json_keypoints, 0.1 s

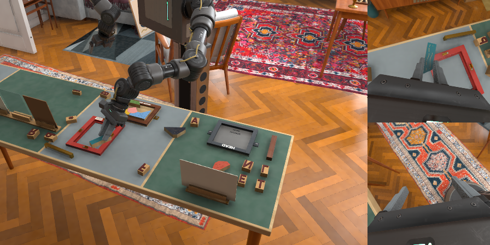R 350 -260 90, -4 -57 -82, -100 8 0, 110. L 755 395 90, 58 -7 -81, -11 -99 1, 22. Base. Camera 1228 1342 959, -54 -57 -62, -73 69 0
{"right": {"points": [355.7, -191.5, 188.1, 415.1, -265.4, 90.0, 285.5, -255.2, 89.9]}, "left": {"points": [684.9, 402.9, 187.0, 752.7, 373.9, 90.0, 757.2, 415.7, 89.7]}, "base": [0.0, 0.0, 0.000]}

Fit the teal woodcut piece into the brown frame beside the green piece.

{"right": {"points": [355.3, -191.6, 188.2, 414.7, -265.5, 90.2, 285.1, -255.3, 90.0]}, "left": {"points": [667.3, 386.2, 186.5, 738.2, 369.3, 89.5, 737.3, 405.4, 89.3]}}
